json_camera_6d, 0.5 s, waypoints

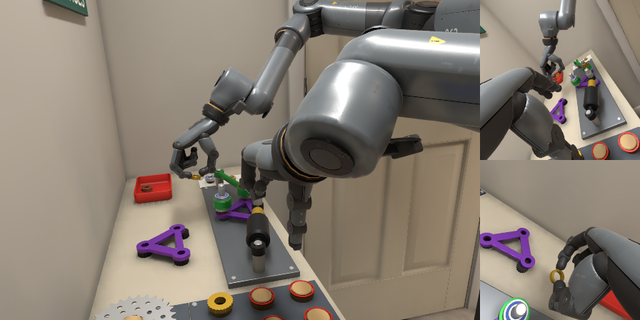R -102 39 804, 7 98 19, -98 11 -18, 7, tips 17 29 107, 25 61 109, 6 45 68, -13 42 60. L 47 63 483, -7 80 59, 37 57 -73, 96, tips 17 13 122, 29 -106 123, 6 -107 125, -13 -40 67. Base. Camera 395, -5 -95 -31
{"right": {"position": [-0.102, 0.039, 0.804], "rotation": [0.195, 0.178, -0.965, -0.978, 0.105, -0.178], "gripper": 0.007, "thumb": [0.017, 0.029, 0.107], "index": [0.025, 0.061, 0.109], "middle": [0.006, 0.045, 0.068], "ring": [-0.013, 0.042, 0.060]}, "left": {"position": [0.047, 0.063, 0.483], "rotation": [0.927, -0.170, 0.334, 0.368, 0.574, -0.731], "gripper": 0.096, "thumb": [0.017, 0.013, 0.122], "index": [0.029, -0.106, 0.123], "middle": [0.006, -0.107, 0.125], "ring": [-0.013, -0.040, 0.067]}, "base": [0.000, 0.000, 0.000]}

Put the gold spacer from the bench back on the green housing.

{"right": {"position": [-0.045, 0.047, 0.793], "rotation": [0.186, 0.177, -0.967, -0.980, 0.108, -0.169], "gripper": 0.003, "thumb": [0.018, 0.031, 0.107], "index": [0.025, 0.058, 0.108], "middle": [0.006, 0.045, 0.066], "ring": [-0.014, 0.042, 0.059]}, "left": {"position": [0.048, 0.063, 0.483], "rotation": [0.927, -0.172, 0.334, 0.370, 0.572, -0.731], "gripper": 0.096, "thumb": [0.017, 0.013, 0.122], "index": [0.029, -0.106, 0.124], "middle": [0.006, -0.107, 0.125], "ring": [-0.013, -0.040, 0.066]}, "base": [0.000, 0.000, 0.000]}
